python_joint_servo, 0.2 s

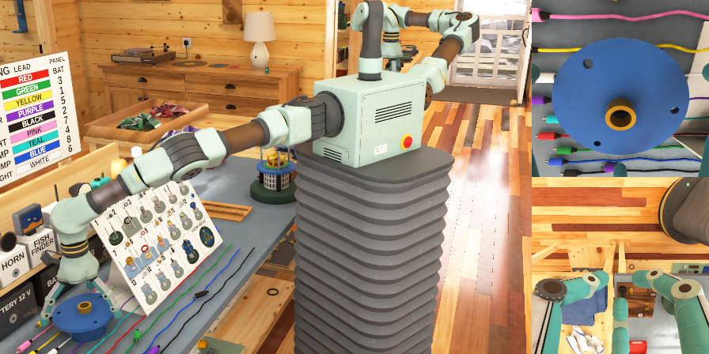R joints -8 117 15 97 -99 112 67, 372 -498 1171, 0 0 -100, 0 100 0, 30, tips 0 -23 146, 20 12 147, -20 12 147. L joints 87 94 -132 42 -73 73 -111, 140 817 847, 0 -1 -100, 87 -49 0, 142, tips 0 93 139, 80 -46 140, -80 -46 140. Torso joints 394. Base. Camera -996 1150 1601, 74 -57 -36, -61 -79 -1
right.servo_j([-0.144, 2.043, 0.263, 1.701, -1.732, 1.954, 1.170])
right.gripper.move(0.030)
right.move_thumb(0.000, -0.023, 0.146)
right.move_index(0.020, 0.012, 0.147)
right.move_middle(-0.020, 0.012, 0.147)
left.servo_j([1.522, 1.632, -2.310, 0.726, -1.280, 1.281, -1.939])
left.gripper.move(0.142)
left.move_thumb(0.000, 0.093, 0.139)
left.move_index(0.080, -0.046, 0.140)
left.move_middle(-0.080, -0.046, 0.140)
torso.move(0.394)
base.move(0.000, 0.000, 0.000)

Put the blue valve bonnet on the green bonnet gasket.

right.servo_j([-0.143, 2.042, 0.263, 1.702, -1.732, 1.955, 1.170])
right.move_index(0.019, 0.011, 0.147)
right.move_middle(-0.019, 0.011, 0.147)
left.servo_j([1.509, 1.617, -2.351, 0.712, -1.214, 1.258, -1.955])
left.move_thumb(0.000, 0.095, 0.138)
left.move_index(0.081, -0.047, 0.139)
left.move_middle(-0.081, -0.047, 0.139)
